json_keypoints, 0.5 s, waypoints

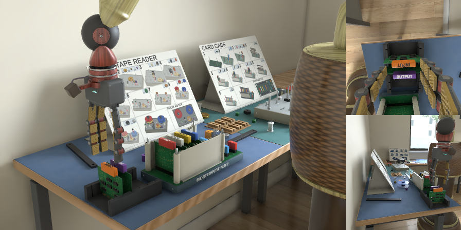R 465 495 143, 0 -1 -100, 99 -13 0, 66. Base. Camera -224 1118 538, 59 -74 -32, -79 -62 -1
{"arm": {"points": [464.5, 496.3, 263.4, 422.4, 500.6, 143.2, 507.2, 489.3, 143.5]}, "base": [0.0, 0.0, 0.000]}

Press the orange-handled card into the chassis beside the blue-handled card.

{"arm": {"points": [465.2, 496.5, 229.4, 423.3, 500.2, 109.1, 508.2, 489.3, 109.7]}, "base": [-0.1, -0.1, 0.000]}
